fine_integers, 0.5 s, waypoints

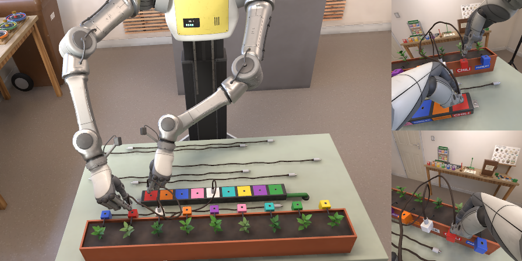R 827 -269 144, 2 46 -89, 100 0 3, 0, tips 16 38 136, 17 60 137, 7 48 68, -11 46 60. L 705 -220 76, 10 -45 -89, -98 -18 -3, 1, tips 16 -38 136, 17 -61 137, 7 -48 67, -11 -46 60. Base. Camera 1483 -14 995, -76 -3 -65, 1 100 -6
82669,-26865,14404,-19612,-19707,-5026,4,1633,3786,13552,1720,5995,13671,712,4824,6796,-1073,4631,6028,70457,-22050,7617,21458,-18085,5446,74,1628,-3761,13562,1708,-6070,13681,718,-4840,6729,-1114,-4631,6015,0,0,0

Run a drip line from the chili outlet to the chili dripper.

82539,-26774,14495,-19612,-19707,-5029,0,2128,7262,12063,2413,2638,11984,711,4798,6787,-1070,4591,6038,70470,-21878,7575,21460,-18095,5439,0,1841,-5731,12942,2034,-4145,12978,714,-4831,6725,-1112,-4634,6008,10,14,1
